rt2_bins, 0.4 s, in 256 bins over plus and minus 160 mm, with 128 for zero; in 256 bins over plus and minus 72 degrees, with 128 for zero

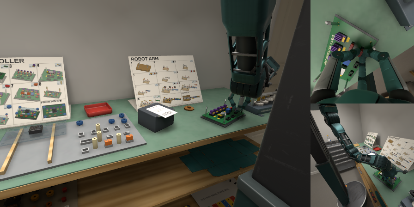R 344 -437 43, 10 -8 -99, -97 -22 -8, 0, tips 0 -13 151, 6 3 149, -5 3 150. Base. Camera -167 290 365, 83 -43 -36, -45 -89 3

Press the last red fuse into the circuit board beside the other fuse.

0 128 127 123 128 128 128 206 128 128 128 128 128 128 128 128 128 128 128 128
